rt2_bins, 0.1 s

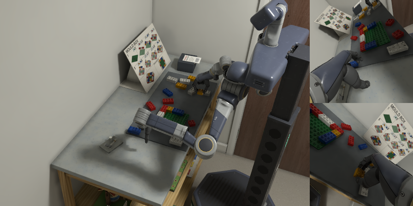R 378 -96 74, 0 0 -100, 97 26 0, 26, tips 15 26 124, 24 67 125, 7 67 125, -10 40 60, -21 40 55. L 411 403 81, 0 1 -100, -50 87 1, 72, tips 14 -3 124, 24 -89 125, 6 -90 126, -10 -40 66, -21 -39 59. Base. Camera -300 1441 1269, 43 -66 -62, -83 -56 3

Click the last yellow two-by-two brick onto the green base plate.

0 128 135 130 128 128 136 226 127 126 129 128 129 129 128 129 129 128 129 127 128 129 127 128 128 127 128 128 128 65 128 128 128 128 128 128 128 128 128 128 128 128 128 128 128 128 128 128
